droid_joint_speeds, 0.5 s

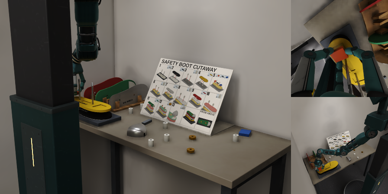R joints -51 37 55 37 -77 111, 365 447 165, 0 -1 -100, 44 -90 0, 37, tips 0 -27 152, 22 13 152, -24 14 152. Torso joints 776. Base. Camera -824 -1047 662, 73 63 -27, 65 -76 0

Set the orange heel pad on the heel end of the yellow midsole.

[0.00, 0.00, -0.02, 0.00, 0.01, -0.01, 0.85, 0.000, 0.000, 0.000, 0.001, 0.000, 0.002, 0.000, -0.002, 0.000, 0.000, 0.000, 0.000, 0.000]
